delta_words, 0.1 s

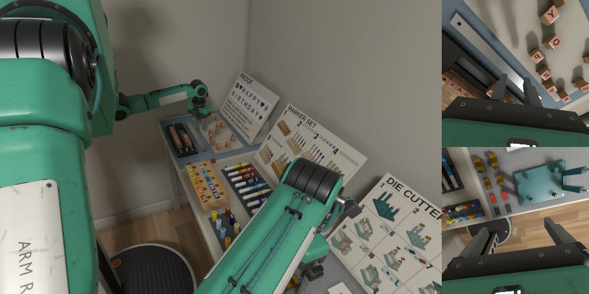R 137 473 264, 0 100 0, 34 0 -94, 110. L -102 672 1100, -1 100 0, 87 1 -50, 32. Base. Camera 740, 1 59 81, 100 -1 0

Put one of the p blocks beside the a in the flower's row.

R right 0 tipaway 0 L right 36 down 5 away 14 cw 26 B500500500
